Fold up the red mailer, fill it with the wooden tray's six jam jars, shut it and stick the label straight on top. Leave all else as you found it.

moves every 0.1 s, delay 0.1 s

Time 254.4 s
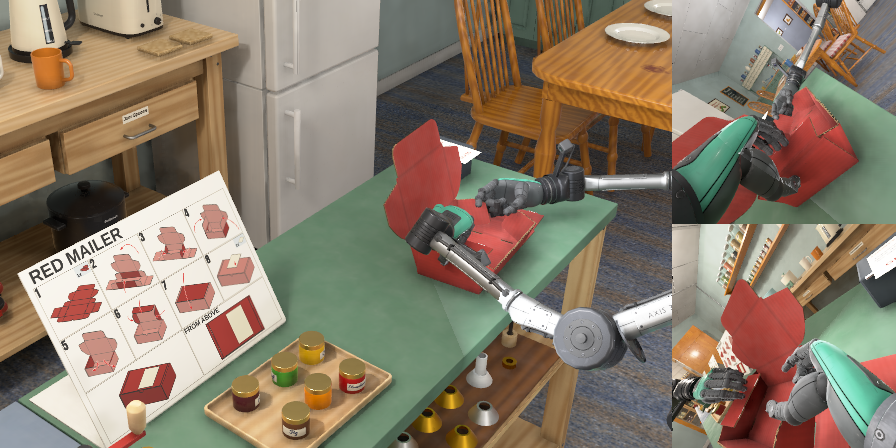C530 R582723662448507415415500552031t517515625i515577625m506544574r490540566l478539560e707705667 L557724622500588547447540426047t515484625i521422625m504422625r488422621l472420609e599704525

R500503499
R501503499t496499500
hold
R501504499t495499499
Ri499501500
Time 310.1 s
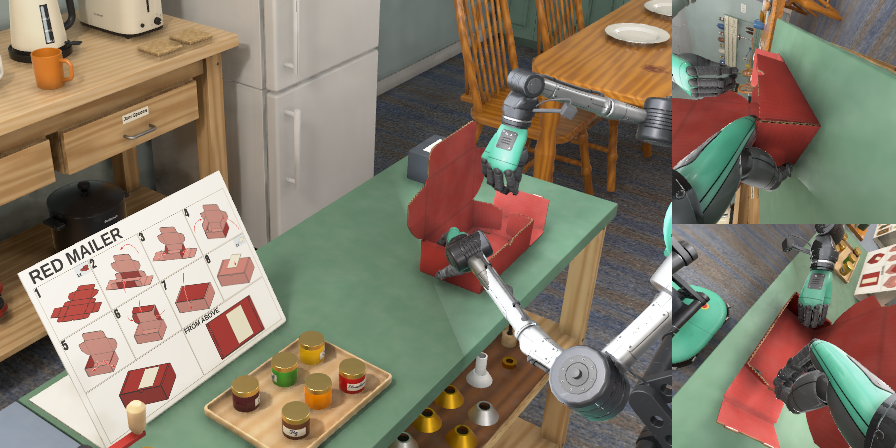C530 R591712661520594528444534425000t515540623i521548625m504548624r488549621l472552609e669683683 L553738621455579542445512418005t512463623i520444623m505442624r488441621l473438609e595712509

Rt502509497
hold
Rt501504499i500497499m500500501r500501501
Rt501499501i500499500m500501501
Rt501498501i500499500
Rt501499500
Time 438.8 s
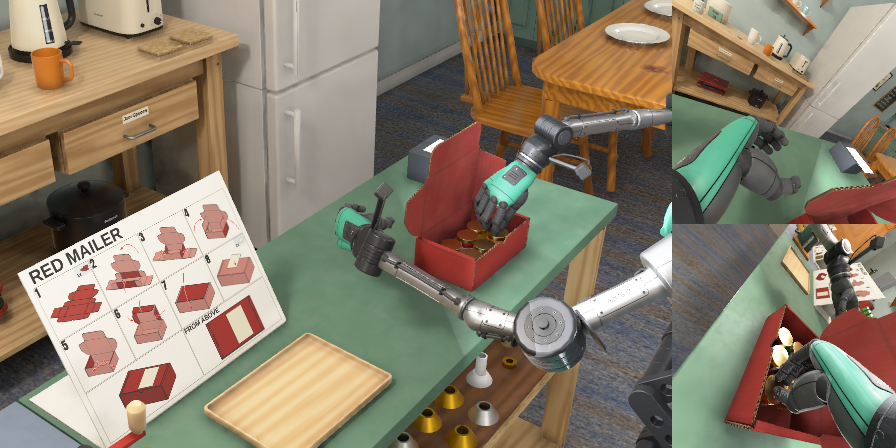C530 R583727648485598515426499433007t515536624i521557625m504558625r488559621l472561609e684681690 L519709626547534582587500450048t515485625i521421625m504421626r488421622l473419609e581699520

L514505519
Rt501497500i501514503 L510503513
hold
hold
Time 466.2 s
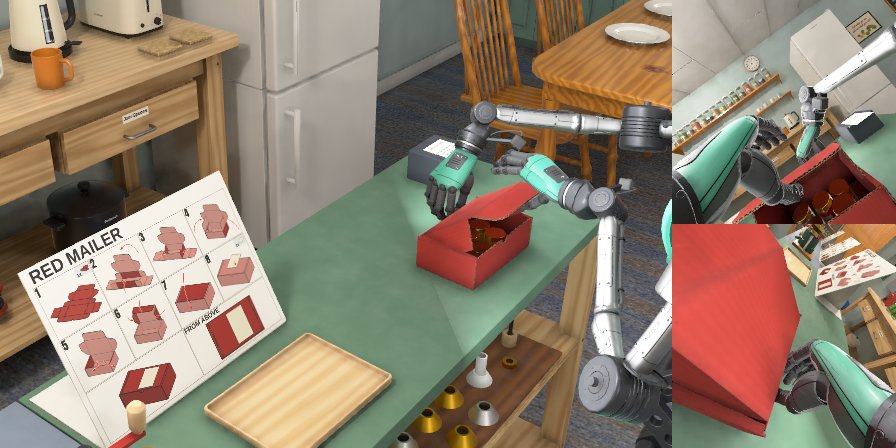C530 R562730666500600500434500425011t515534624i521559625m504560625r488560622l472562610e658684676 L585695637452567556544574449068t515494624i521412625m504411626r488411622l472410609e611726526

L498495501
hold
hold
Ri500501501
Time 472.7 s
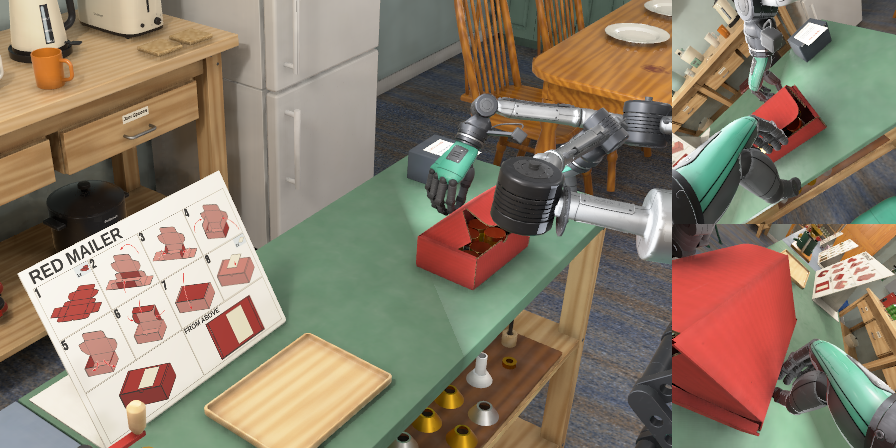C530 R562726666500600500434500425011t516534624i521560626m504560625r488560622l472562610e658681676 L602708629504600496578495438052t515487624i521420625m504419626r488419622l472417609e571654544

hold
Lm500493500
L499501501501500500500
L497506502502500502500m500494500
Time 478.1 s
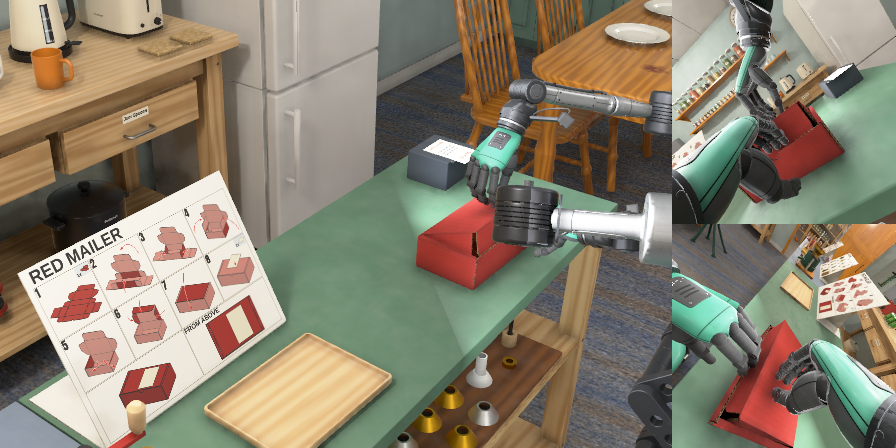C530 R581712649500600500434500424010t516534624i521559625m504559625r488560622l472562610e674680687 L596725634455581537564558449054t515487624i521420625m504416626r488419622l472417609e574667553

R505508496 L510493490497500497500m500502499e498495498
R505507496 L512488486495500494500m500503499e496490493
R505508496 L512484483493500492500
R505508496 L510480483491500490500
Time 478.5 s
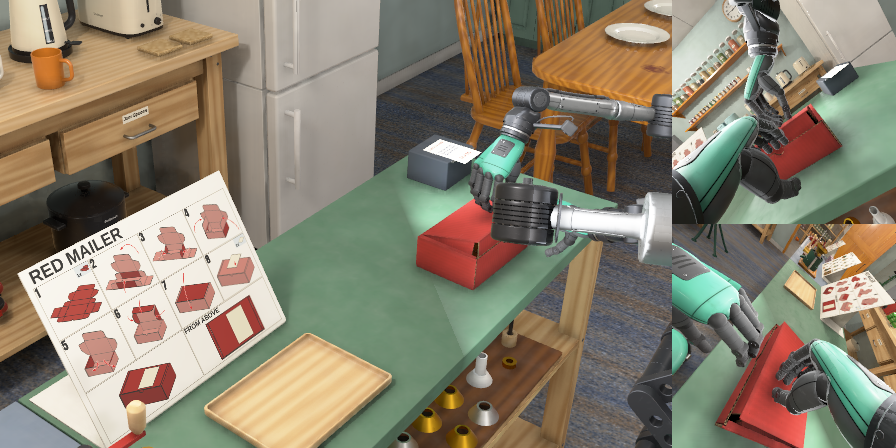C530 R583715648500600500435500424010t516534624i521559625m504559625r488560622l472562610e676682687 L601720629461587531568550446052t515487624i521420625m504419625r488419622l472417609e573664550

R505510496 L508480484490500489500
R504509497 L505480487491500489500
R503509497i500501501 L503482490492500491500
R502506498t499500500 L502489494495500494500
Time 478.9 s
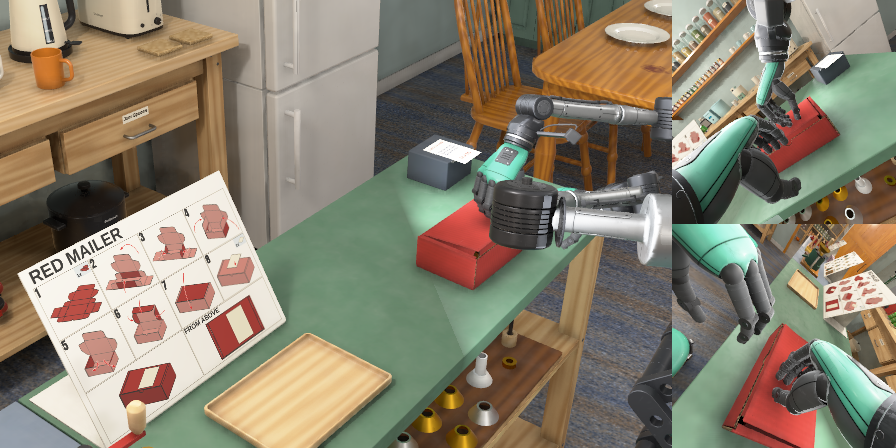C530 R584719647500600500434500424011t515534624i521559625m504559625r488560622l472562610e677684687 L604713622475595520574532441052t515487624i521420625m504419625r488419622l472417609e571660542

Le499494497
hold
hold
L500499500
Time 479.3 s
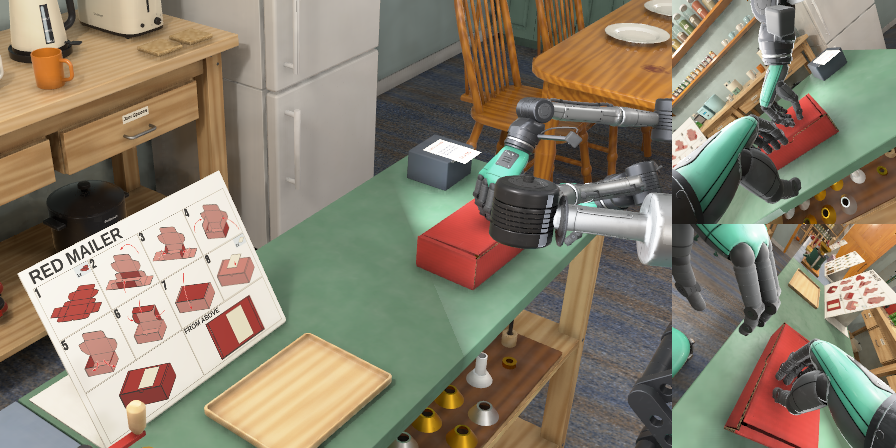C530 R585720646500600500435500424011t515534624i521559626m504559625r488560622l472562610e678684687 L604712622477596518575529440052t515487624i521420625m504419625r488419622l472417609e571659542

R500501500i500501500
R500502500
hold
R500502500
R500502500
R500502500t501500500
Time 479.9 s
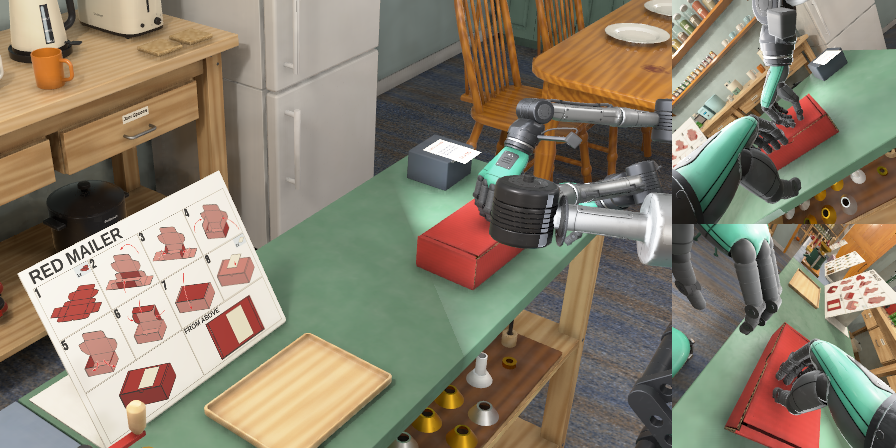C530 R585720646500600500435500424011t515534624i521559625m504559625r488560622l472562610e678684687 L604712622477596518575529440052t515487624i521420625m504419625r488419622l472417609e571659542

R500502500
hold
hold
hold
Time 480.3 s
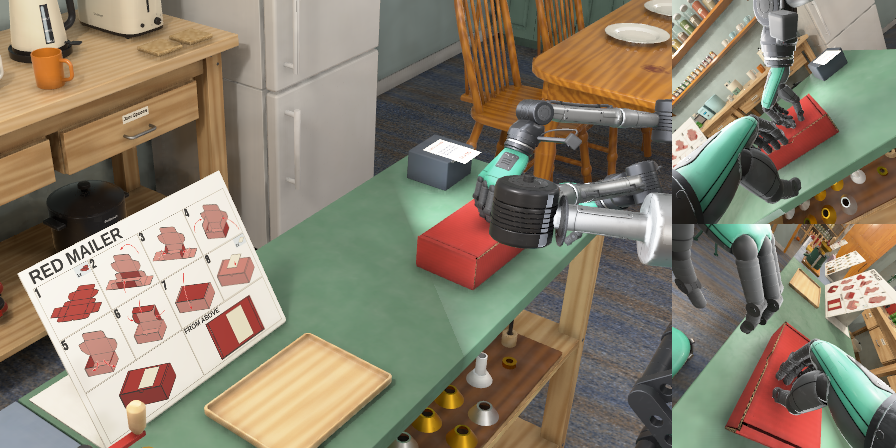C530 R585721646500600500435500424010t515534624i521560625m504559625r488560622l472562610e678684687 L604712622477596518575529440052t515487624i521420625m504419625r488419622l472417609e571659542

hold
R500502500t500501500
hold
R500502500
R500502500
hold
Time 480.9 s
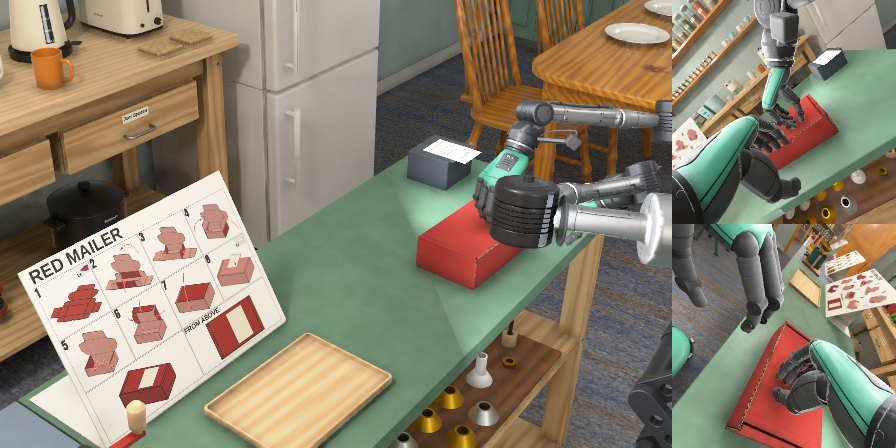C530 R585721646500600500435500424010t515534624i521560626m504559625r488560622l472562610e678685687 L604712622477596518575529440052t515487624i521420625m504419625r488419622l472417609e571659542

R500502500m499500500
hold
Ri500499500
hold
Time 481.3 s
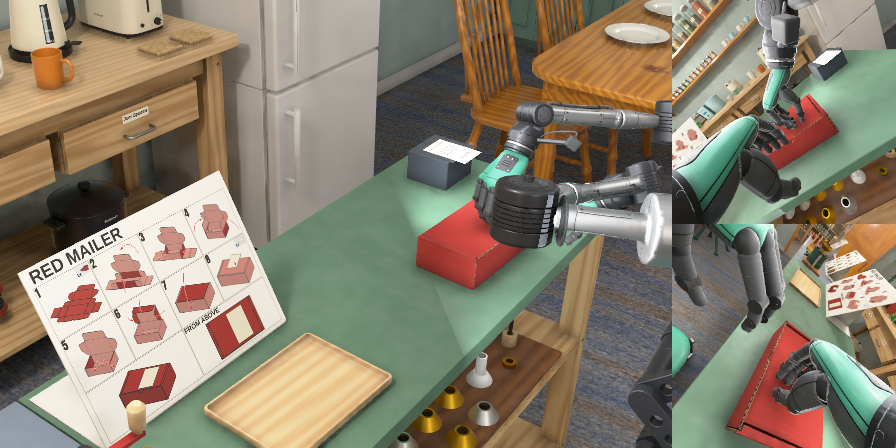C530 R585722646500600500435500424010t515534624i521560626m504559625r488560622l472562610e678685687 L604712622477596518575529440052t515487624i521420625m504419625r488419622l472417609e571659542

hold
R500501500
R500502500
R500503500m501501500
hold
R500504500t501500499i500500499
hold
Rt501500500
Ri500501500
Rt501505499i500498500m499500500
Rt501511497i500495499m500498500
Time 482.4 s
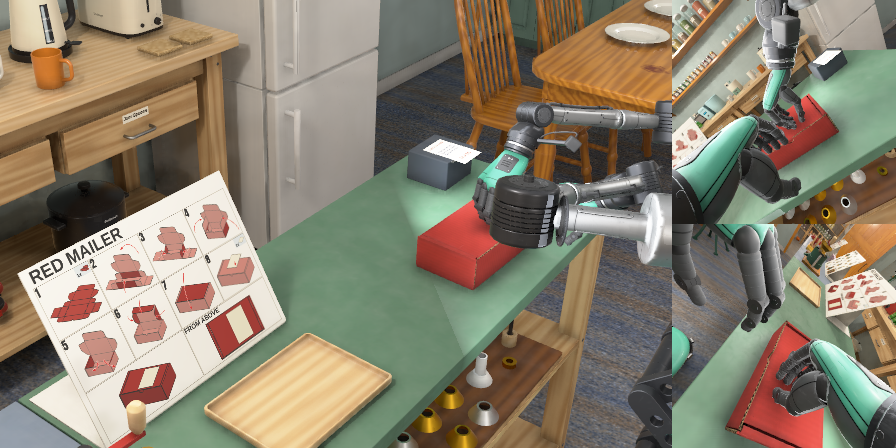C530 R585722646500600500435500424011t515534624i521560625m504560625r488560622l472562610e678685687 L604712622477596518575529440052t515487624i521420625m504419625r488419622l472417609e571659542

Rt501513496i500494498m500497499
R500495500t501509497
R501481501t499492503i500504502m500502502
R502472504499503501500t499490503m500503502 L493497498499504500500
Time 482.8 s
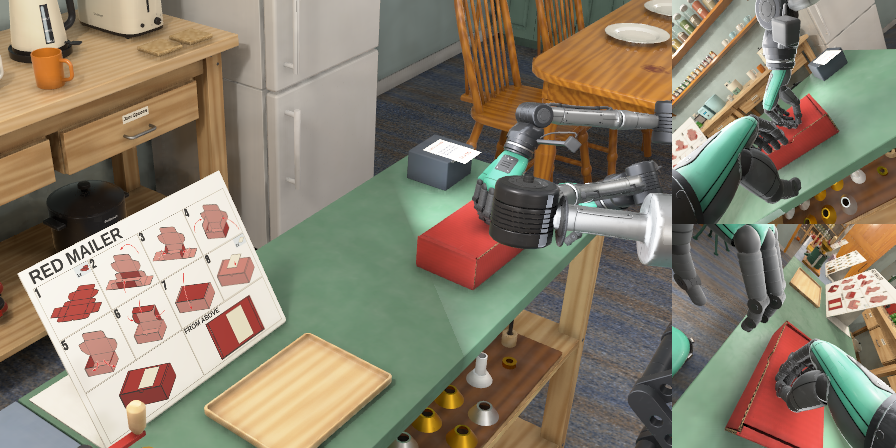C530 R585719646500600500434500424000t516543622i521556624m504558624r488560622l472562610e677684687 L604712622477596518575529440052t515487624i521420625m504419625r488419622l472417609e571659542

R503481503m500502501 L491497497
Ri500501500 L495498497500502499500
L500500499
R500500501
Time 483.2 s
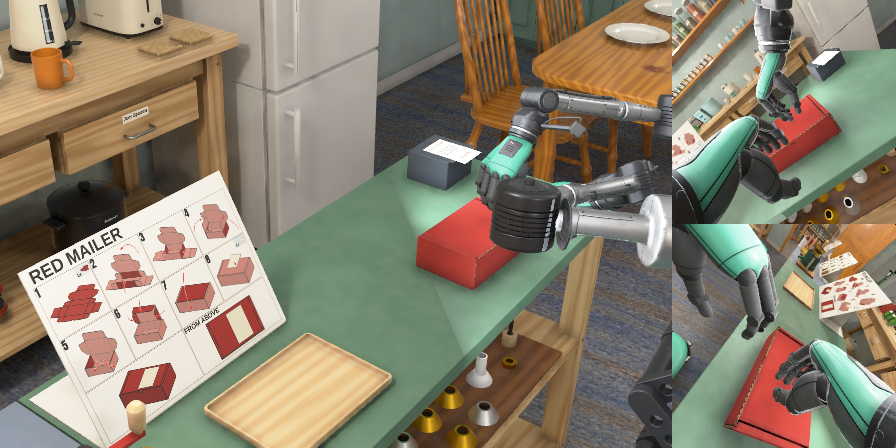C530 R585714647500600499433499426010t515534624i521559626m504560625r488560622l472562610e678682688 L602711621479596519573528437052t515487624i521420625m504419625r488419622l472417609e570658537

L500500500
R502495504499503501500 L493497497499504499500
R505490509498506502500 L483494494498508499500
R508485512498509503500 L473490490497512498500
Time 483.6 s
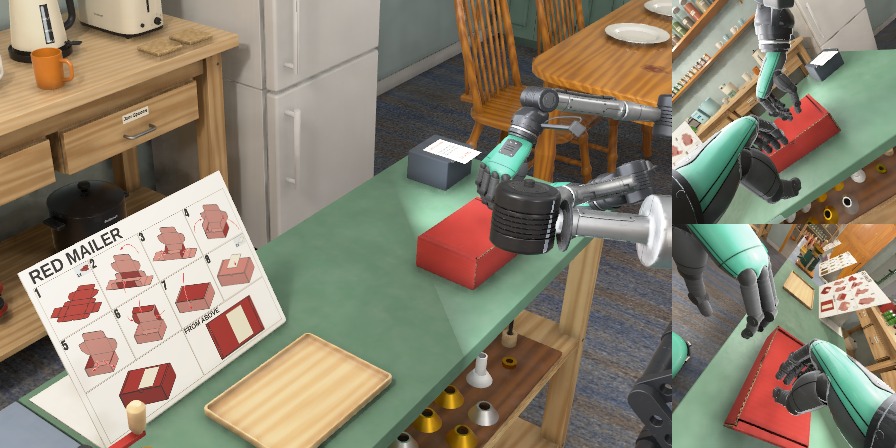C530 R586713649499600498430498428010t515534624i521559625m504560625r488560622l472562610e681682689 L600710620480596518570527434052t515487624i521420625m504419625r488419622l472417609e570657530

R510483515497510503500 L468488488497515497500
R507487511498508502500 L476490491498512497500
R503495505 L489495496
hold
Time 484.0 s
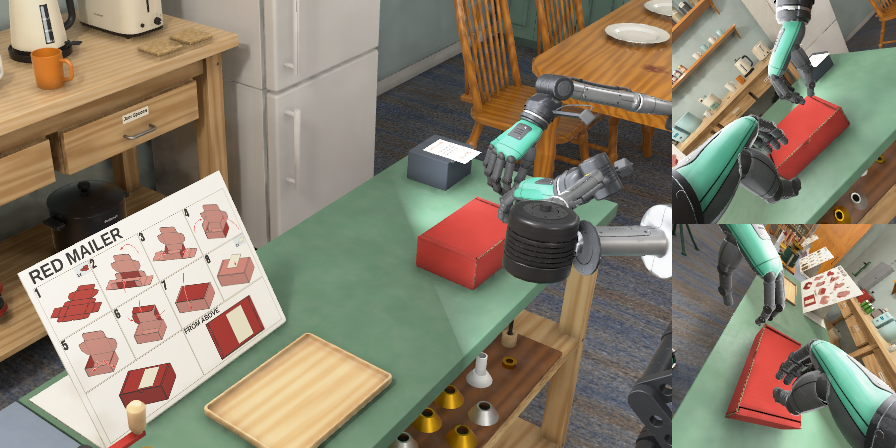C530 R589707653495600496423493437010t515534624i521559625m504560625r488560622l472562610e687681691 L590706616487598517559522422052t515487624i521420625m504419625r488419622l472417609e572655512

hold
hold
Rt500497501i500504501m500501500
Rt500486503i501517503m500510502r501493496l501498499
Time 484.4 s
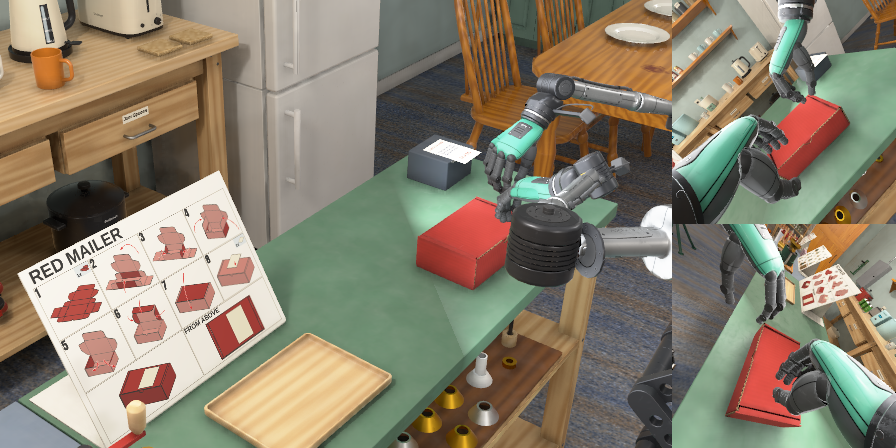C530 R589707654495600496423493437010t515534624i521559625m504560625r488560622l472562610e687681691 L589706616487598517559522422052t515487624i521420625m504419625r488419622l472417609e572655512

Rt500470502i502533502m500524503r502481480l505486491
Rt500462499i502536499m501537501r502480462l508475472
Rt500468496i502527496m502536498r502489455l505480460
Ri501515496r500499468l501493463
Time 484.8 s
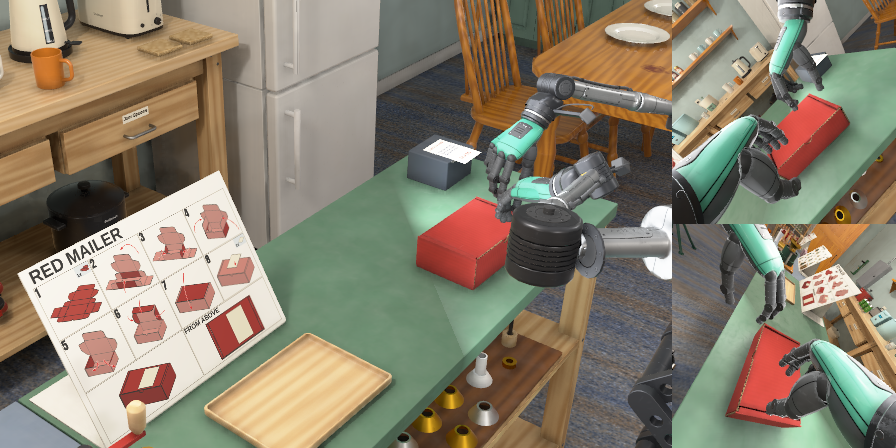C530 R589707653495600496423493437078t515500626i523596627m505590628r490539591l479540590e687681691 L589706616487598517559522422052t515487624i521420625m504419625r488419622l472417609e572655512

hold
Rl500501494
Rr500500498l501500498
hold
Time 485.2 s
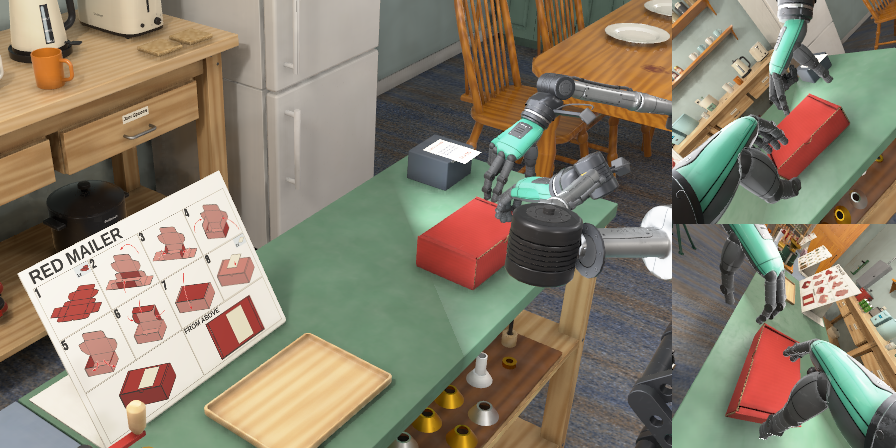C530 R589707653495600496423493437096t515488623i524606624m506606626r490540567l479538561e687681691 L589706616487598517559522422052t515487624i521420625m504419625r488419622l472417609e572655512

hold
R502497510499506503500t500509501i500491501m500496499l500501499 L491500501499507500500t500496500i500504500m500504500r500504500l500505500
R504494521497513506500t500515501i500486501m500490499 L482499501498514499500t500490500i500510500m500510500r500510500l500510500e506495478
R505494525497516507500t500515501i500485501m500488500 L478498501497517499500t500488500i500512500m500512500r500512500l500512500
R505494525497515507500t500513500i500487500m500487500 L478498502497517499500t500490500i500512500m500511500r500512500l500512500
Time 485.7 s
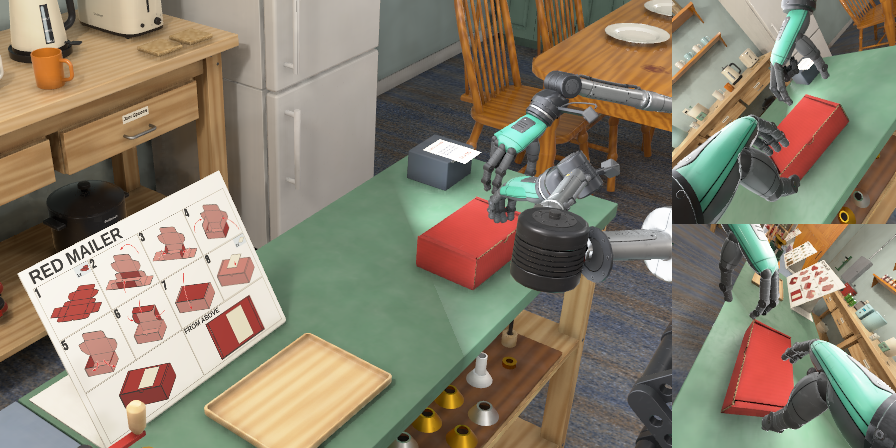C530 R590705662486599494414485452074t515503624i524591625m506595625r490540567l479539560e695680692 L582706616491598516543518411032t515477624i521430625m504430625r488430622l472428609e574653506

R504494525497515507500t500513500i500488500m500487500 L478499502497517498500t500491500i500512500m500511500r500512500l500512500
R504494525497515507500t500514500i500488500m500488500 L477498502497517498500t500491500i500505500m500510500r500505500l500505500
R504495525498516507500t500513500i500488500m500488500 L477498502498517499500t500492500i500506500m500505500r500506500l501505500
R504495525498516508500t500510500i500488500m500488500 L477498501498517499500t500497500m500503500
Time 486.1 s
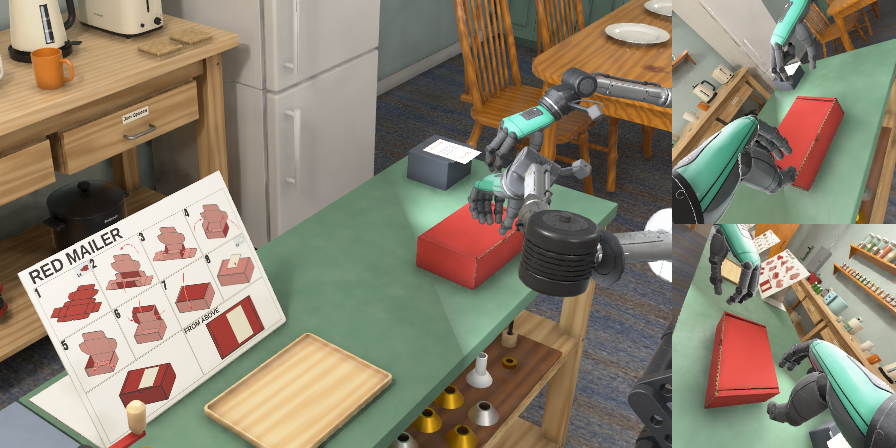C530 R591703671476597494408475471046t515518624i524577625m506581625r490540567l479539560e705678693 L574706617496599513523514404013t515468624i521439626m504440625r488438622l472436609e575652503

R503495525498516508500t500509500i500495500m500488500 L477498502497517499500t500499500i500501500m501500500l500503500
R501496526498515508500t500502500i500495500m500490500 L477499504497517498500t500496499i500503499m500503500
R499498527500516508500t500502500i500497500m500496500 L475500506496518498500t500499500i500501500m500501500
R497500527501516508500t500502500i500498500 L473500508496518497500t500497499i500503499e493504523
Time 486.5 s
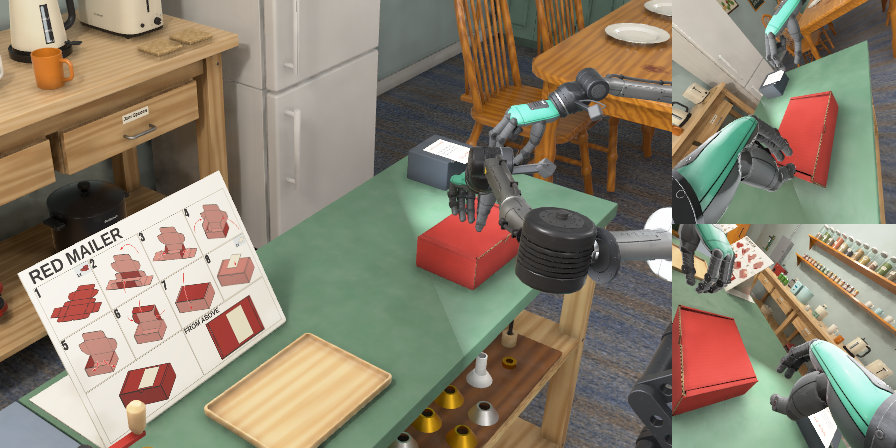C530 R590701683464593499407464493029t515524624i524569625m506569625r490540567l479539560e713677693 L564705618501600509498509400008t515465624i521442625m504442625r488441622l472439609e573653507

R495500526502516509500t501511498i499495499m500497499r500501498l500500498e507499499 L473501509496518497500t501492498i500504499m500502499e493505529
R494501527503517509500t500501500i500499500m500499500r500500499l500500499 L472501510496518497500t500500501i500499500m500499500e493508535
R494501527503517509500t501506498i500496499m500496499r500500499l500500499 L472500511496518496500m500499500e495508539
R493502527503517509500t500496501i500502501m500500501r500500501l500500501 L472501510496518496500
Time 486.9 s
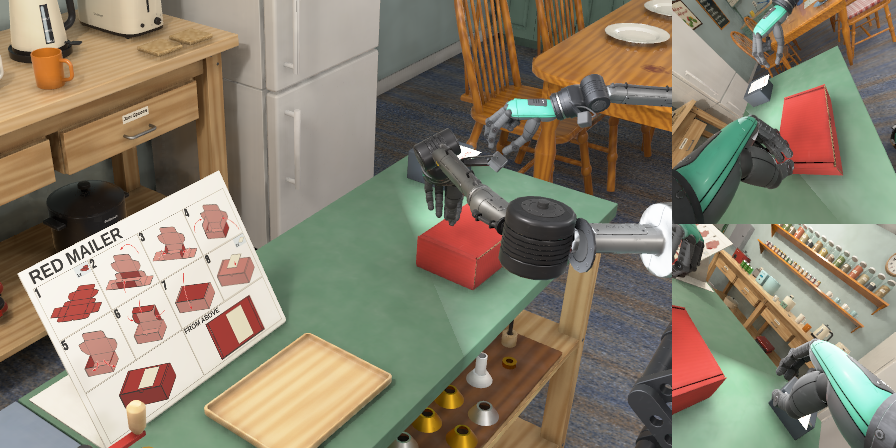C530 R587701694453588512414452514022t515529624i524566625m506567625r490540565l478539559e715678692 L552706622509600501473503404006t515463624i521443625m504441625r488441622l472439609e570656522

R493502528503517510500 L474501509496516497500
R493502528503518510500i500502500 L477501508496513498500
R493502527503518509500 L484500506497510499500
R492502526504517509500 L490500503499506500500
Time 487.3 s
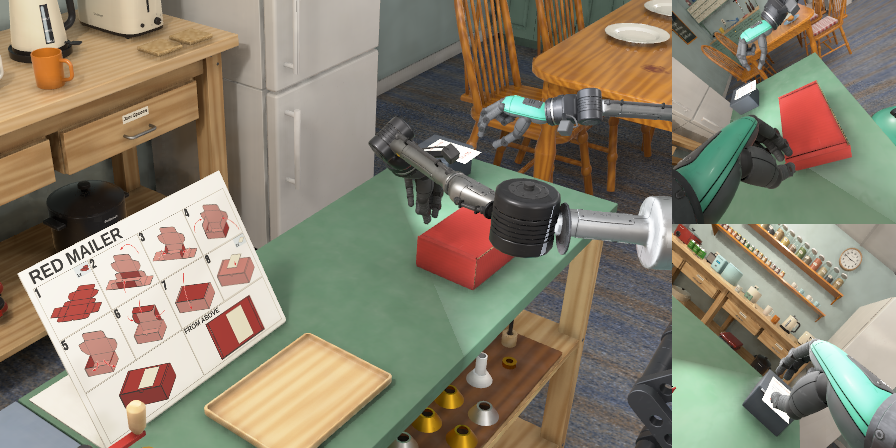C530 R584702707446580527427440532025t515527624i524567625m506567625r490540566l478539560e712686690 L543706625512599494453500411008t515465625i521442625m504441625r488441622l472439609e570658540

R493505524505515510500
R494511521505514511500
R495519515507510512500 L500499500499500500500
R497524509508506512500e495534479
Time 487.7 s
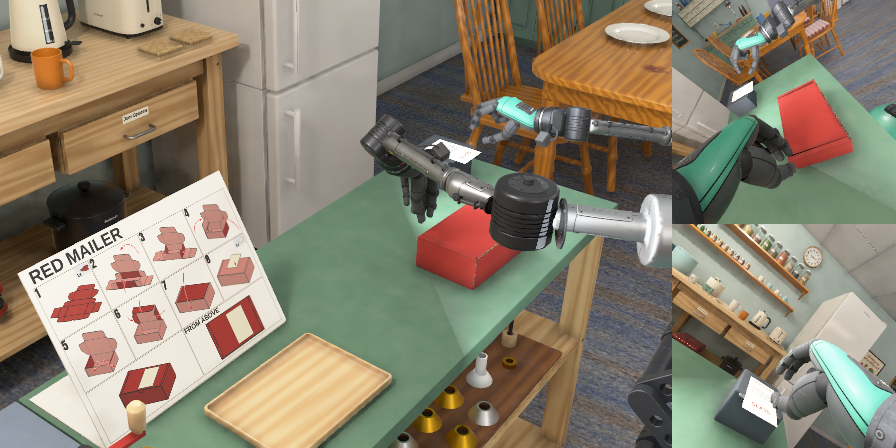C530 R581706716441568543445427540025t515527624i524567625m506567625r490540566l478539560e708699684 L542706625512599493452500412008t515465625i521442625m504441625r488441622l472439609e571659542

R499519504506503508500 L500500500500500500500
L500500500
hold
hold
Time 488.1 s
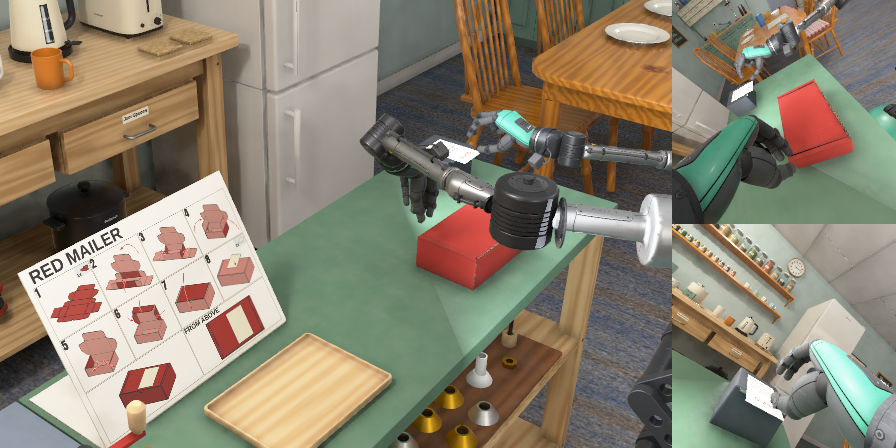C530 R580710718437561548451421537025t515527625i524567625m506567625r490540566l478539560e707705680 L542706625512599493452500413008t515465625i521442625m504441625r488441622l472439609e571659542

hold
hold
R501510502
R502521504
R501524505500499500500
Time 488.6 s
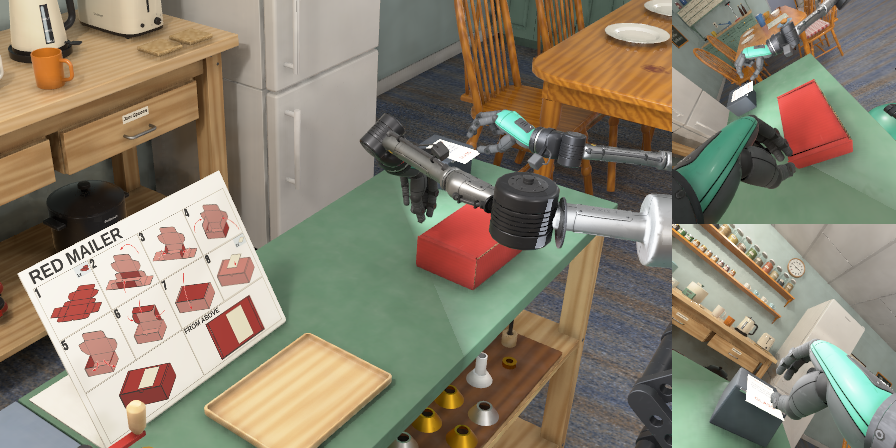C530 R580713718437561548451421537025t515527625i524567625m506567625r490540566l478539560e707707678 L542706625512599493452500412008t515465625i521442625m504441625r488441622l472439609e571659542

R499520506
R495514508500499500500
R491509508
R488503509
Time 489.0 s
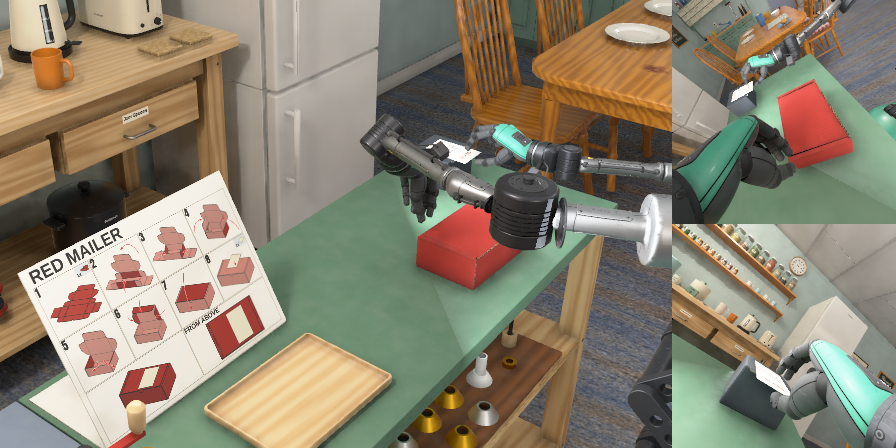C530 R579721721437561547451421536025t515527625i524567625m506567625r490540566l478539560e705710676 L542706625512599493452500412008t515465625i521442625m504441625r488441622l472439609e571659542

R487501509
R491500507
hold
hold
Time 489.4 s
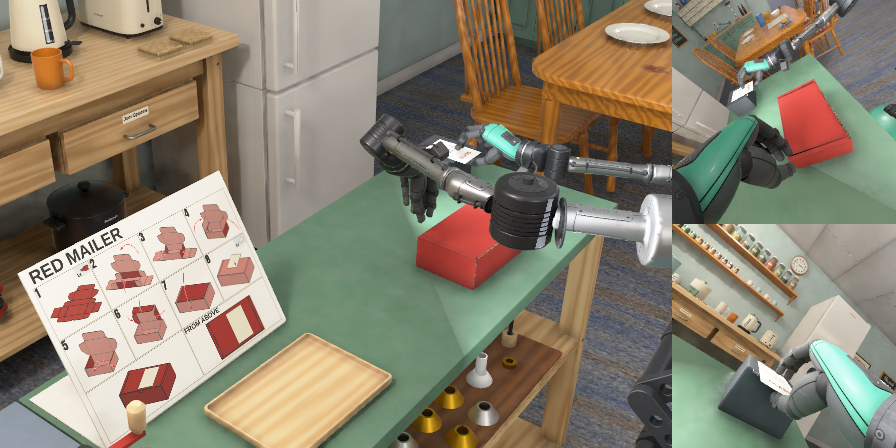C530 R574722724437561547451421537025t515527624i524567625m506567625r490540566l478539560e700710676 L542706625512599493452500412008t515465625i521442625m504441625r488441622l472439609e571659542

hold
hold
R501499499t500504500i500499501m500497500
Rt500506500i500496501m500495500
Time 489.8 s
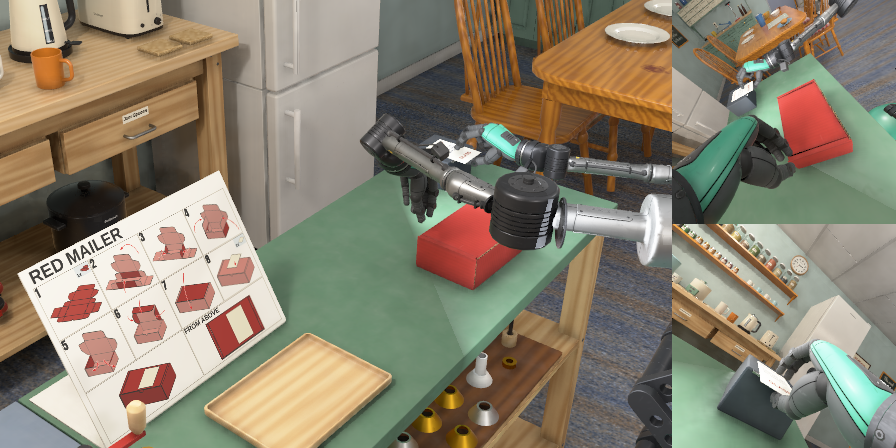C530 R575721724437561547451421537024t515527625i524567625m506567626r490540566l478539560e700710676 L542706625512599493452500412008t515465625i521442625m504441625r488441622l472439609e571659542

R502498499i500495500m500495500
Rt500505500i500493500m500495500
R502498499t500505500i500493500m500495500
Ri500494500m500495500
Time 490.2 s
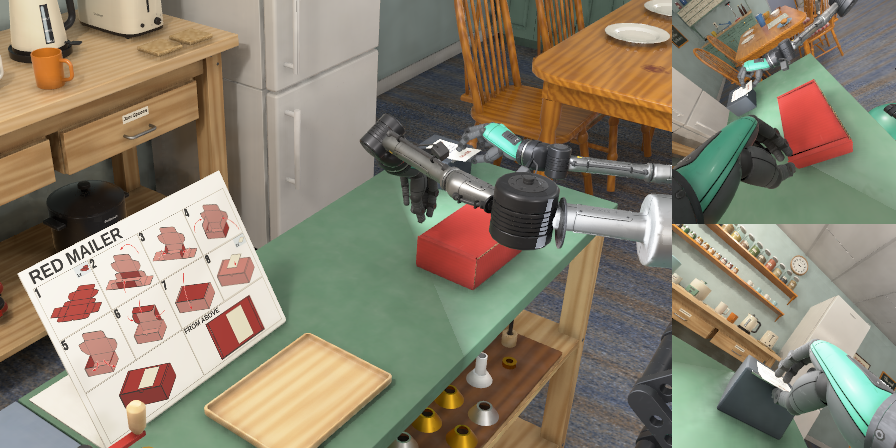C530 R575721724437561547451421537009t515535625i524559626m506559626r490540566l478539560e701710676 L542706625512599493452500412008t515465625i521442625m504441625r488441622l472439609e571659542

R501499499t500505500i500493500m500494500
R501499499t500505500i500493500m500494500
R502498499t500505500m500494500
R502498499t500503500m500499500
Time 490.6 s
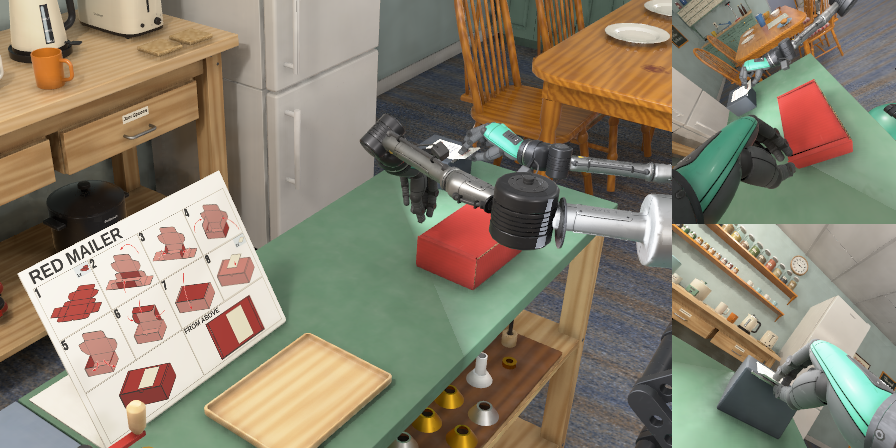C530 R576720724437561547451421536000t516538625i524553627m506554626r490540566l478539560e702710676 L542706625512599493452500412008t515465625i521442625m504441625r488441622l472439609e571659542

R502498499t500506498i499495498m500497498r500500499l501500499
R501497499t501512495i498493497m500495496r500500497l501500497
R500492500t501514494i497491496m500493496e501493506
R499486501r500500497l501500497
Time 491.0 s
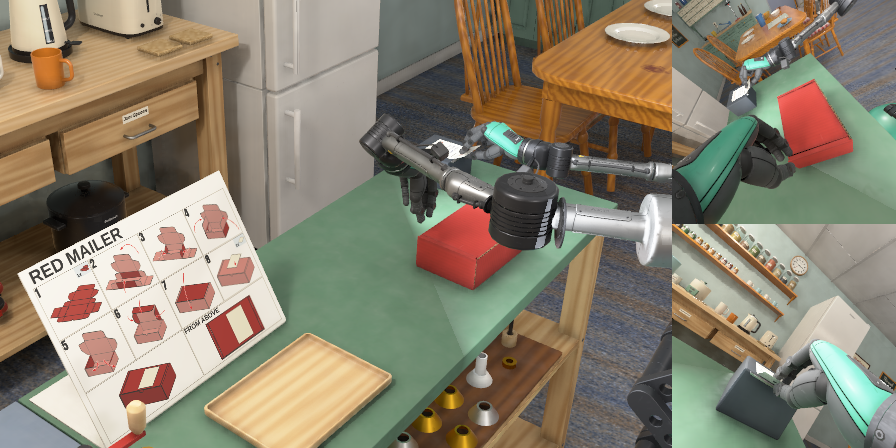C530 R576719724437561547451421537000t516540624i524553626m507553625r490540564l479539557e702709677 L542706625512599493452500412008t515465625i521442625m504441625r488441622l472439609e571659542

R498482501t501514495i498490497m499493497r500500497l501500498
R497479502m499493497l501500498
R496477503r500500497l500500498
R496474503i498492497l500500498
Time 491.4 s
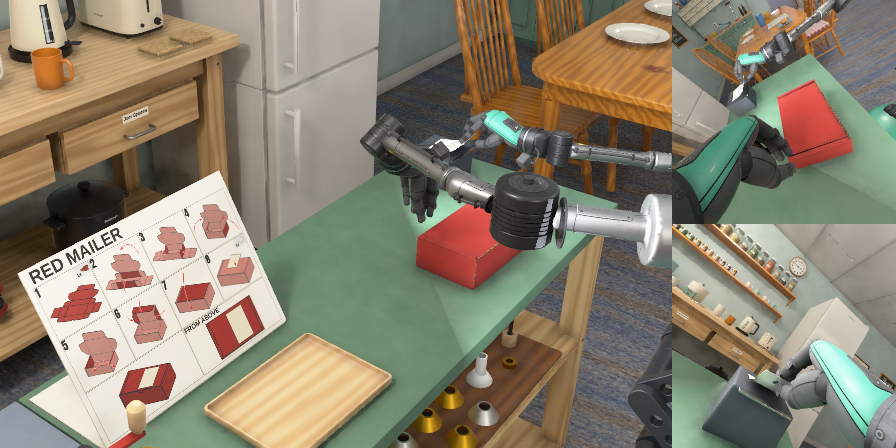C530 R574711725437561547451421537000t515541624i524550626m507552625r490540561l479540555e701705680 L542706625512599493452500412008t515465625i521442625m504441625r488441622l472439609e571659542

R497470502r500501497l500500498
R498469501
R498471497i498495498r500501498l500501498
R499475490e499488508
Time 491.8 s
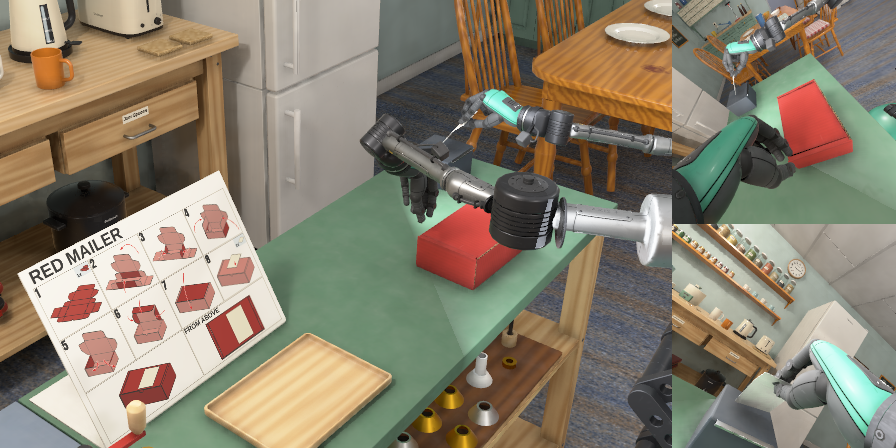C530 R573698725437561547451421537000t515540624i524549625m507552625r490541558l479540552e700699684 L542706625512599493452500412008t515465625i521442625m504441625r488441622l472439609e571659542

R502480479500501500500
R505485468500502500500r500501499l500501499
R506491459500503500500
R507494457500503500500
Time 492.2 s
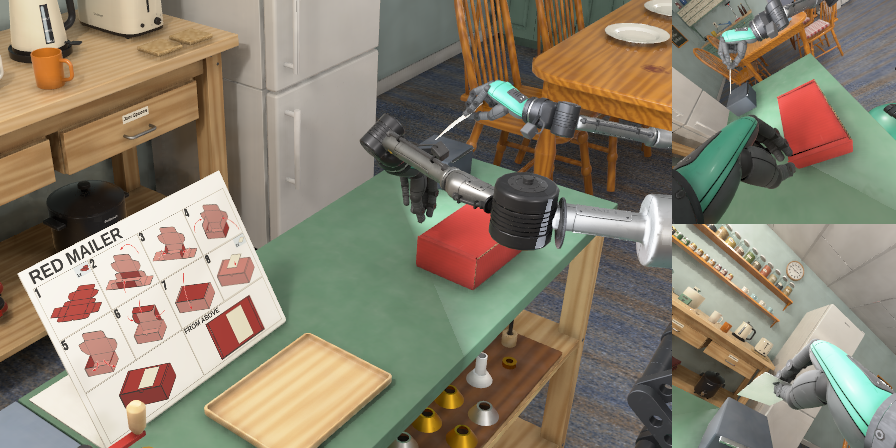C530 R575692712438561549452421538000t515540624i524549625m507552625r490542556l478541551e701699685 L542706625512599493452500412008t515465625i521442625m504441625r488441622l472439609e571659542

R505497471r499501499
hold
hold
hold
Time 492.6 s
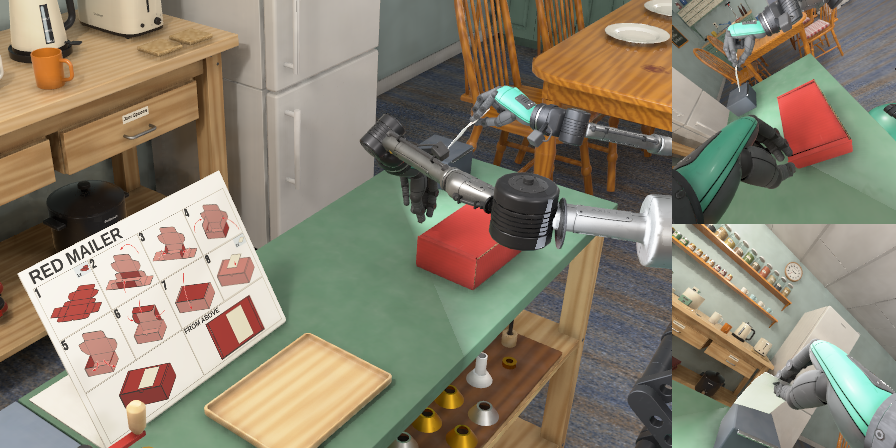C530 R577691705439562550452421539000t515540624i524549625m507552625r490542556l478541551e701701683 L542706625512599493452500412008t515465625i521442625m504441625r488441622l472439609e571659542

R500500482e498501498
R501500463e495506495
R502500455
R502502456 L500500499
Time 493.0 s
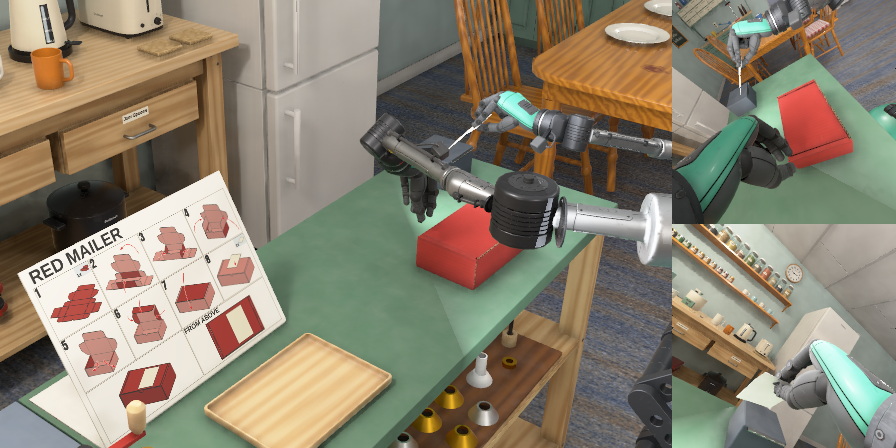C530 R577692691439561550452421539000t515540624i524549625m507552625r490542556l478541551e699703681 L542706625512599493452500412008t515465625i521442625m504441625r488441622l472439609e571659542

R501501457
R501501457t503515494i499496498m499493496r500501500
R501502456e485512488
R500503457
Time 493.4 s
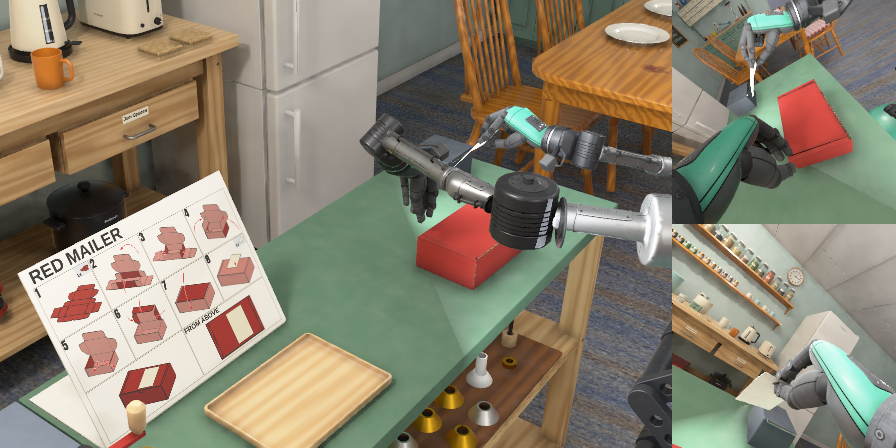C530 R578693674439562550452421539000t515540624i524549625m507552625r490543556l478541551e693709676 L542706625512599493452500412008t515465625i521442625m504441625r488441622l472439609e571659542

R498504458
R496506459
R494508460
R493509460e479510481
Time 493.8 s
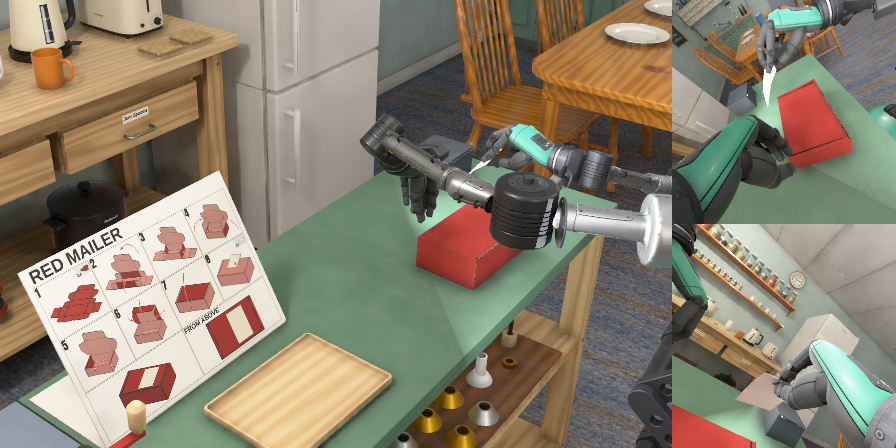C530 R577695657439562550452421539000t515540624i524549625m506552625r490543556l478541551e686715668 L542706625512599493452500412008t515465625i521442625m504441625r488441622l472439609e571659542

R493509460
R493508463
R496505476
hold
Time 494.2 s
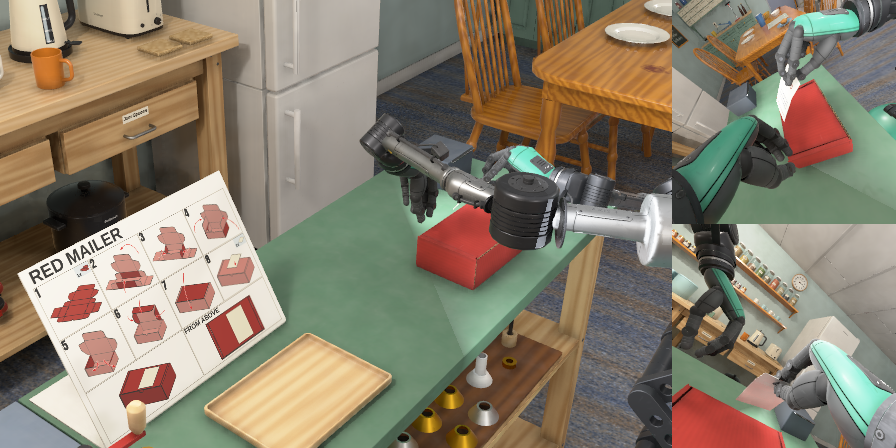C530 R574699642439562550452421539000t515540624i524549625m506552625r490543556l478541551e678718660 L542706625512599493452500412008t515465625i521442625m504441625r488441622l472439609e571659542

hold
hold
R500500500
hold
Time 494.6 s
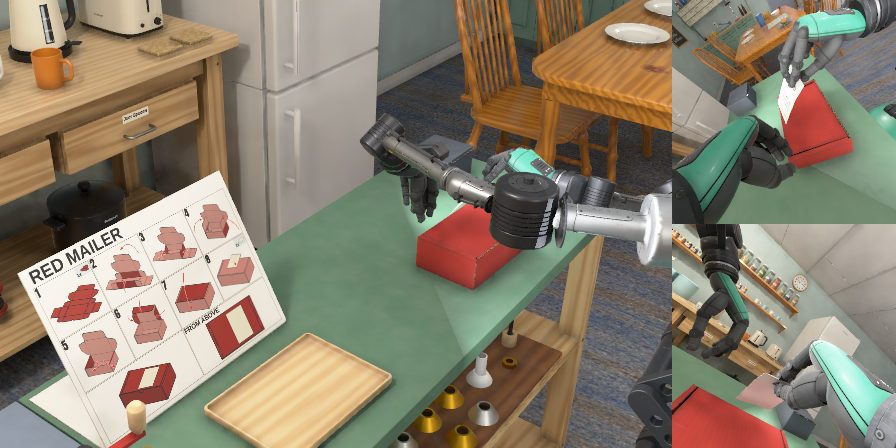C530 R575699642439562550452421539000t515540624i524549625m506552625r490543556l478541551e678718660 L542706625512599493452500412008t515465625i521442625m504441625r488441622l472439609e571659542

R499504500497502502500
R498507500494505505500
R498509500494505506500
R499510500495505505500
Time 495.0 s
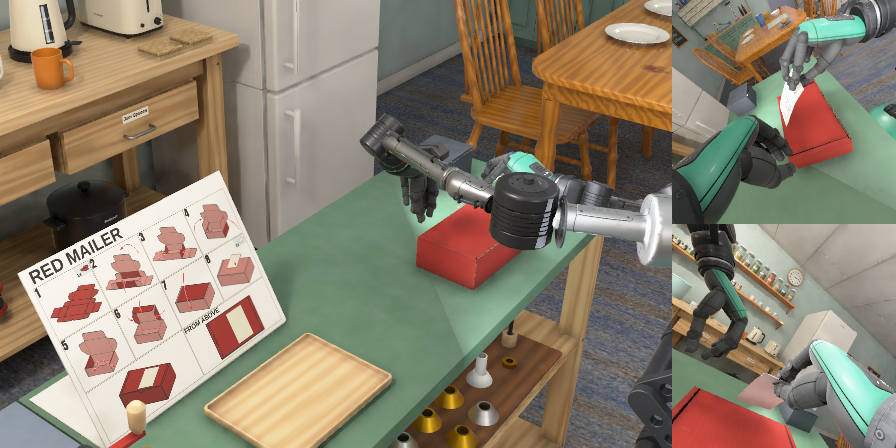C530 R574701642438562549458422546000t515540624i524549625m506552625r490543556l478541551e678720657 L542706625512599493452500412008t515465625i521442625m504441625r488441622l472439609e571659542

R500511499496503503500
R502512498498502501500
R504512497499501501500e504502500
R505513496
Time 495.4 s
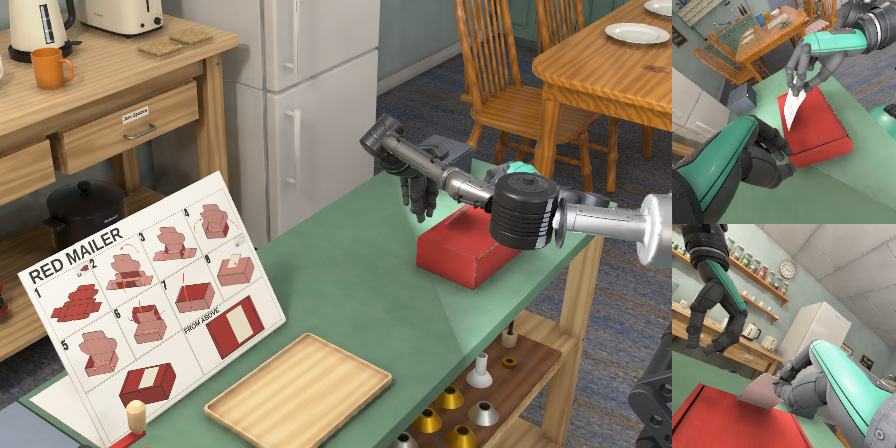C530 R575707641438561548463422551000t515540624i524549625m506552625r490543556l478541551e679722655 L542706625512599493452500412008t515465625i521442625m504441625r488441622l472439609e571659542

R505514496
R506515494
R507515494
R506515495
